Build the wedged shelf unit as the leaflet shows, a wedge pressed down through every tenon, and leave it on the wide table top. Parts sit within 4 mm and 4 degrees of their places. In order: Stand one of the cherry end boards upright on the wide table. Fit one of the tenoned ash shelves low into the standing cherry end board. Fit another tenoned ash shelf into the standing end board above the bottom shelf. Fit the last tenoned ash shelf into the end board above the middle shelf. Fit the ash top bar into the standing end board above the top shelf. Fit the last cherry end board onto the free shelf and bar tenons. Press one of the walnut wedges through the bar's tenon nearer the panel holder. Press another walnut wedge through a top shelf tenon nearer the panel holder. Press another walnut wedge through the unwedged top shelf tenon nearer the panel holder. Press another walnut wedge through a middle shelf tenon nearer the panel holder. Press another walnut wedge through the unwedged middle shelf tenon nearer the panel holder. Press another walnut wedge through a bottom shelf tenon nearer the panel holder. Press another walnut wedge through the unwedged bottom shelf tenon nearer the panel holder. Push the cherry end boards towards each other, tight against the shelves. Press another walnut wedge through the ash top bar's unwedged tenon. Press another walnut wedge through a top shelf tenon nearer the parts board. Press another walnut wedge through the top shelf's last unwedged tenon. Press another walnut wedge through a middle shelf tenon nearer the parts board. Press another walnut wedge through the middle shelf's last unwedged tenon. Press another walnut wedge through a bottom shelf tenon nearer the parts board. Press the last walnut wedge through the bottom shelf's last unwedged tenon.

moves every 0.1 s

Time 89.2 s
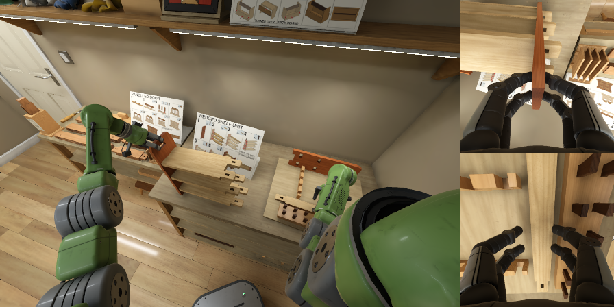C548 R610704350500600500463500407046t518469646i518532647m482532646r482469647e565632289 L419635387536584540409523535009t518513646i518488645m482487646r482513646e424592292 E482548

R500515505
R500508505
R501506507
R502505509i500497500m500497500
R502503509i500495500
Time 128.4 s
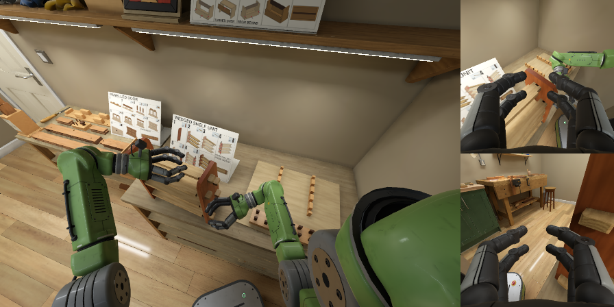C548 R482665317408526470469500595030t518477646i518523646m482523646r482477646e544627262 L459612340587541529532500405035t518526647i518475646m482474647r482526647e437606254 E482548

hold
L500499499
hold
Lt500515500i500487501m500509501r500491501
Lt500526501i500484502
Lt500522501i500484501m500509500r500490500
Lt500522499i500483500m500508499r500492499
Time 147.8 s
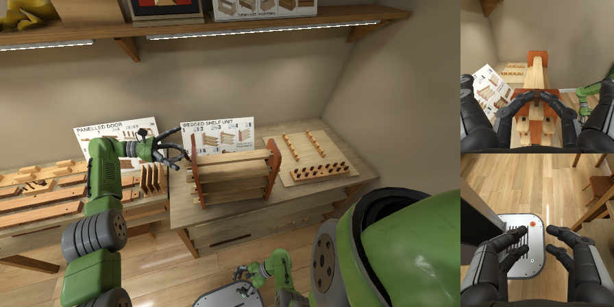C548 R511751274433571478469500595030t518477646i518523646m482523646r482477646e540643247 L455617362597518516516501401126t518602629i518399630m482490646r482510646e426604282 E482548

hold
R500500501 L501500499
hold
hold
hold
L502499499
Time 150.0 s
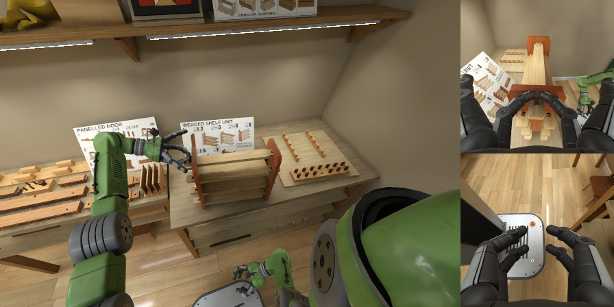C548 R511751274433571478469500595030t518477646i518523646m482523646r482477646e540643247 L460623363592535516517501401126t518602629i518399630m482490646r482510646e429604281 E482548

L502505499
L501508499
L500509499
L500508499
L500506499501500499500
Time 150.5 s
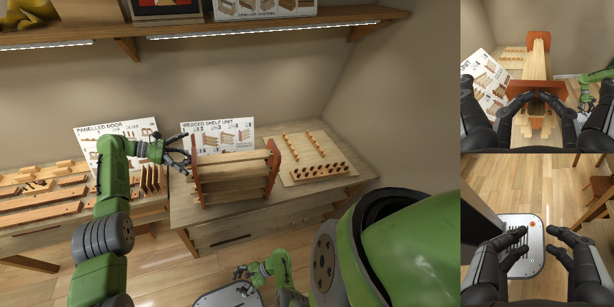C548 R511751274433571478469500595030t518477646i518523646m482523646r482477646e540643247 L460626363592536516517501401126t518602629i518399630m482490646r482510646e430606281 E482548

L500504499
hold
L501501499
L501500499
hold
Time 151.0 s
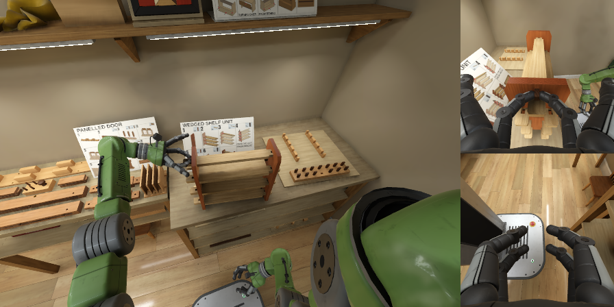C548 R511751274433571478469500595030t518477646i518523646m482523646r482477646e540643247 L460628363592535516517502401126t518602629i518399630m482490646r482510646e430607281 E482548

Lm500496500r500504500
Lm500493500r500507500
Lm500493499r500508499
Lm500494499
Lm500500501r500501500
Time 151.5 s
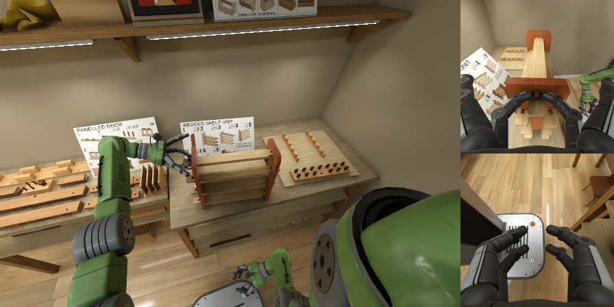C548 R511751274433571478469500595030t518477646i518523646m482523646r482477646e540643247 L460628363592535516517502401126t518602629i518399630m482483645r482517645e430607281 E482548

Lm500503501r500497501
hold
Lm500505500r500497501
Lt500499500r500496501
Lm500501500r500496501
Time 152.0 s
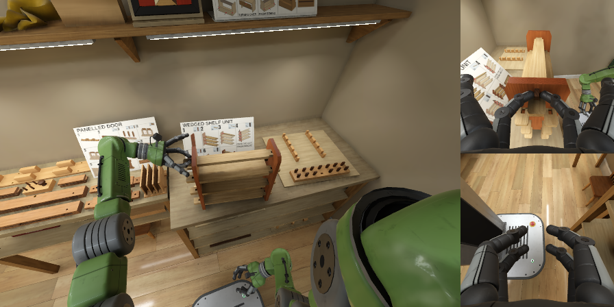C548 R511751274433571478469500595030t518477646i518523646m482523646r482477646e540643247 L460628363592535516517502401126t518601630i518399630m482488646r482513646e430607281 E482548

Lt500499501r500496501
Lt500497502r500497501
Lr500499500
Lt500499500r500500499
L500499499t500499501r500503498
L497499498t500499502r500507499
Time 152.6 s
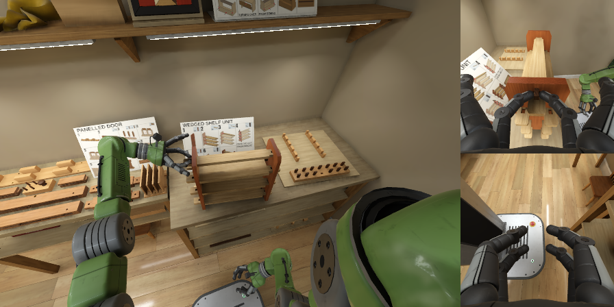C548 R511751274433571478469500595030t518477646i518523646m482523646r482477646e540643247 L460628363592535516517502401126t518598631i518399630m482487646r482511647e430606281 E482548

L491498497t500499501r500506498
L482494496t500501499r500501500
R500499499 L476490495t500503498r500498501
L486482493500498500500t500501499r500497501
L504475491499495501500t500501500
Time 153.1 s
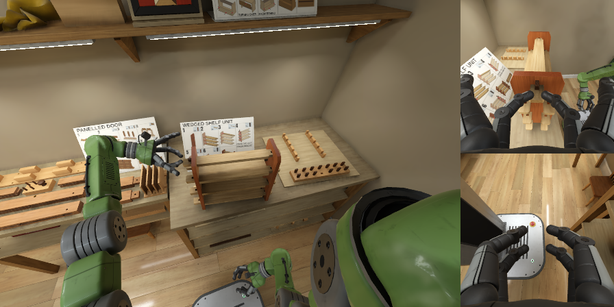C548 R511751274433571478469500595030t518477646i518523646m482523646r482477646e541643247 L452624361592535517518501402126t518600631i518399630m482487646r482515646e426604280 E482548

L531475490499493502500t500502498
L554479489499491502500t500502499
L566485489499489501500t500501499
L569489489499488501500
L566492489499489501500
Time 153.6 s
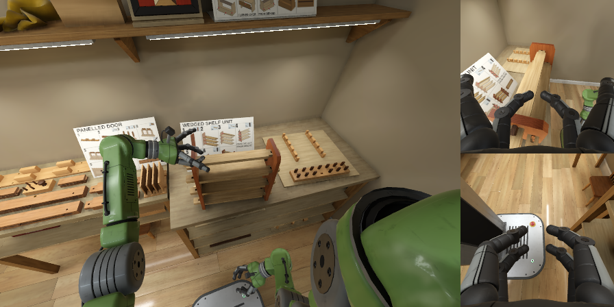C548 R511751274433571478469500595030t518477646i518523646m482523646r482477646e540643247 L478614357586539533536500407126t518601630i518399630m482487646r482513646e441611264 E482548

L560493490499490501500
L545495492499492501500m500500501
L529497494500495500500
L514498497
hold
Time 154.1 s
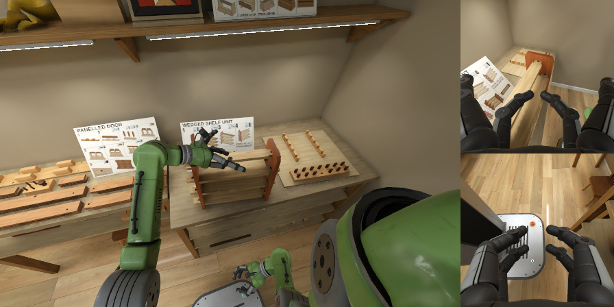C548 R511751275433571478469500595030t518477646i518523646m482523646r482477646e540643248 L499612354581541543547500412126t518601630i518399630m482487647r482513646e449614256 E482548

L500500499500500500500
hold
hold
hold
B501496498
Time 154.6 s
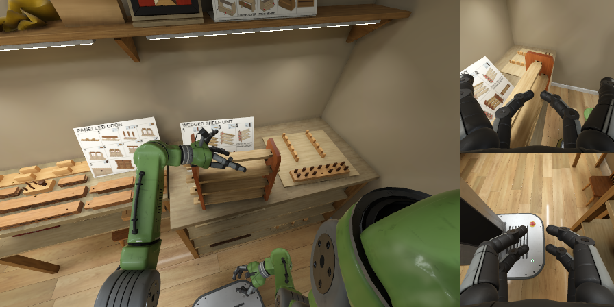C548 R511751274433571478469500595030t518477646i518523646m482523646r482477646e540643247 L500612354581541543547500412126t518601630i518399630m482487647r482513646e450614255 E482548

B503489496
R501500500 L501500500 B506481493
B508474489
B510466486
B512460484
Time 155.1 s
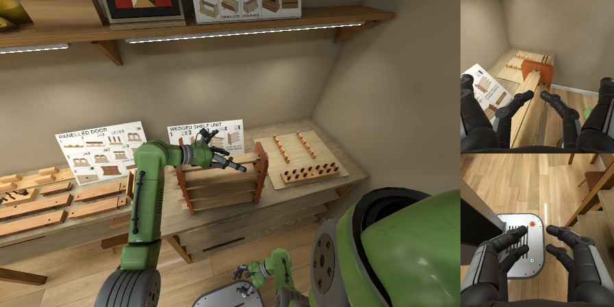C548 R512751275433571478469500595030t518477646i518523646m482523646r482477646e539643247 L500612354581541543547500412126t518601630i518399630m482487647r482513646e449614254 E482548

B514454482
B515449480
B516445478
B517442476
B518439475
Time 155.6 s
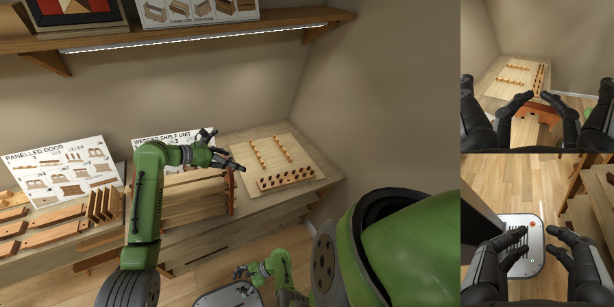C548 R511751275433571478469500595030t518477646i518523646m482523646r482477646e541643248 L500612354581541543547500412126t518601630i518399630m482487647r482513646e450614256 E482548

B519436475
B519435474
B519436474
B518438475
B517440476
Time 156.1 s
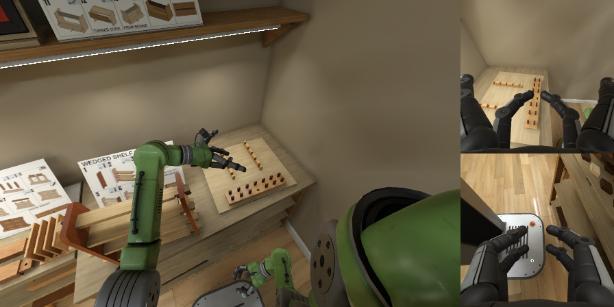C548 R511751274433571478469500595030t518477646i518523646m482523646r482477646e537643245 L499612354581541543547500412126t518601630i518399630m482487647r482513646e446614252 E482548

B516443477
B516447478
B515452480
B513458483
B511464486
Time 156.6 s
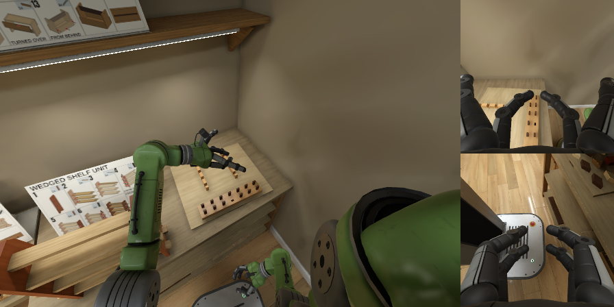C548 R510751274433571478469500595030t518477646i518523646m482523646r482477646e537643245 L499612354580541543547500412126t518601630i518399630m482487647r482513646e447614253 E482548

B509470488
B507477491
B504485494
B502493497
hold
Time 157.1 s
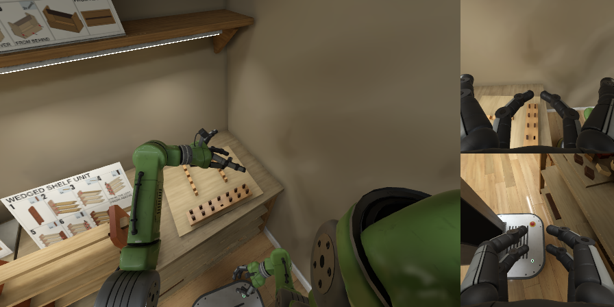C548 R510751274433571478469500595030t518477646i518523646m482523646r482477646e539643247 L499612354580541543547500412126t518601630i518399630m482487647r482513646e448614254 E482548

hold
hold
hold
hold
hold
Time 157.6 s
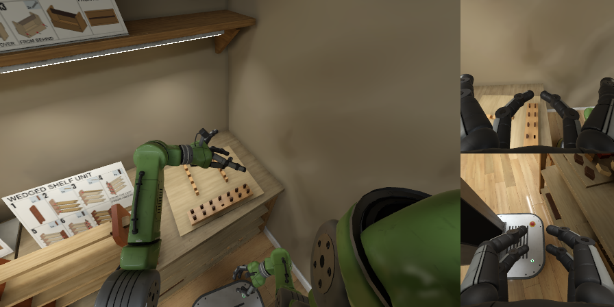C548 R511751275433571478469500595030t518477646i518523646m482523646r482477646e540643247 L499612354581541543547500412126t518601630i518399630m482487647r482513646e450614255 E482548

L501499499
hold
hold
L499508498
L499521499
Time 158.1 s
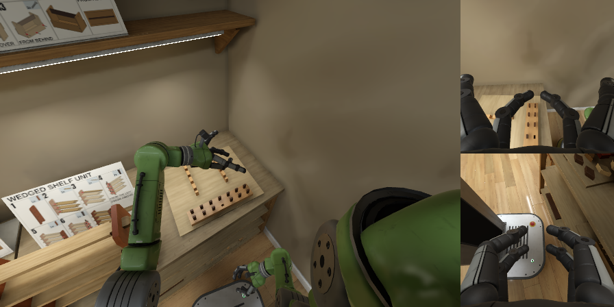C548 R511751275433571478469500595030t518477646i518523646m482523646r482477646e540643248 L499615354581541543547500412126t518601630i518399630m482487647r482513646e450615255 E482548

L499538499
L499551499
L499561499
L498564499
L498566499
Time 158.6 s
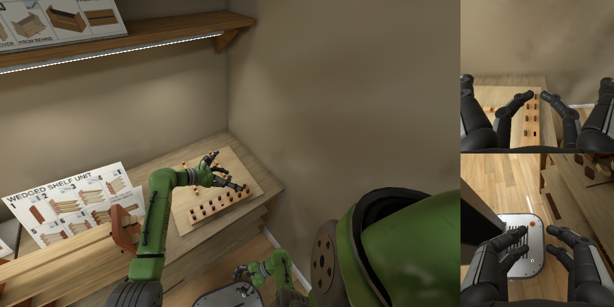C548 R511751275433571478469500595030t518477646i518523646m482523646r482477646e540643248 L499645354581541543547500412126t518601630i518399630m482487647r482513646e449624251 E482548

L498565499
L498565499
L498563499501499500500
L499557498
L499549498
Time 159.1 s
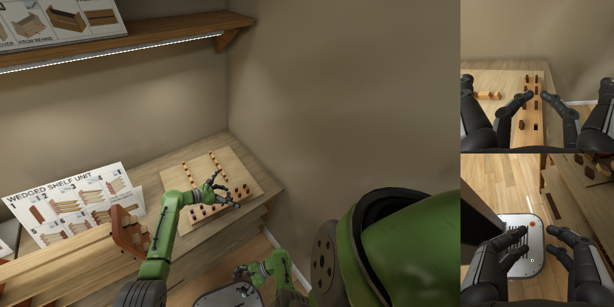C548 R511751274433571478469500595030t518477646i518523646m482523646r482477646e540643247 L498676354581540543547500412126t518601630i518399630m482487647r482513646e449632252 E482548

L499539499
L499531499
L500520499
L500512499
hold
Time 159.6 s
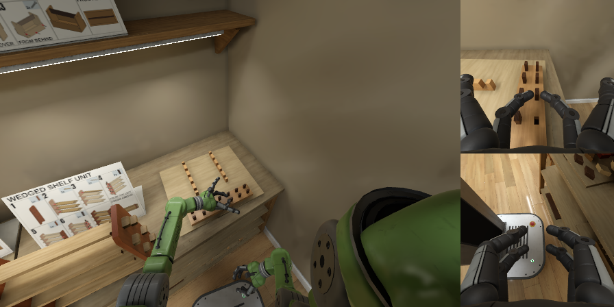C548 R511751274433571478469500595030t518477646i518523646m482523646r482477646e540643247 L498691354581540543547500412126t518601630i518399630m482487647r482513646e449635256 E482548

hold
hold
hold
Re502494508 L504503501e501492507
L507507502e502492510
L508510503e503496510
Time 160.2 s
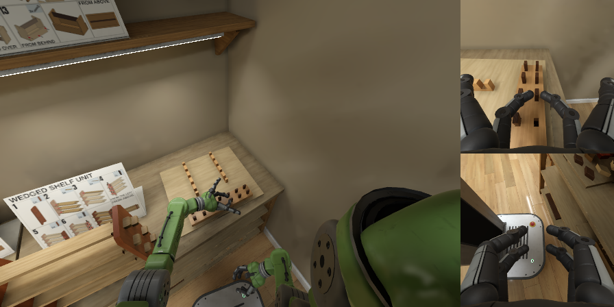C548 R511753275433571478469500595030t518477646i518523646m482523646r482477646e541643250 L499694355581540544547500412126t518601630i518399630m482487647r482513646e449635259 E482548

Re500500499 L508512502499500500500e503502509
L505508502
L503506500
L501503499
hold
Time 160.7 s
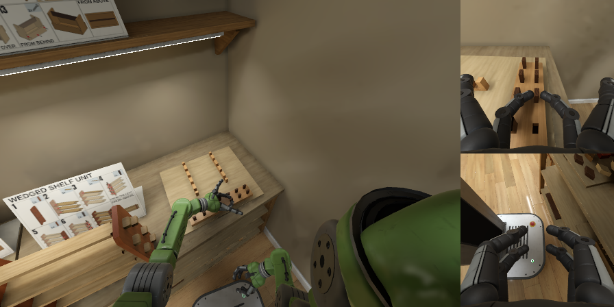C548 R511752274433571478469500595030t518477646i518523646m482523646r482477646e541643249 L502699356581541543547499412126t518601630i518399630m482487647r482513646e450635262 E482548

hold
hold
hold
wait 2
L499499499
hold
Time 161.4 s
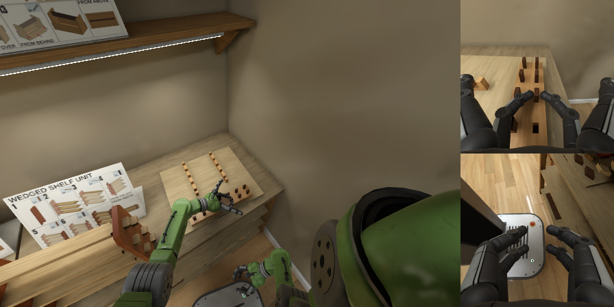C548 R511752274433571478469500595030t518477646i518523646m482523646r482477646e541643249 L502699356581541543547499412126t518601630i518399630m482487647r482513646e450635262 E482548

hold
hold
Lm500511496r500489497
hold
Lm500510496r500490497
Lm500515493r500486494
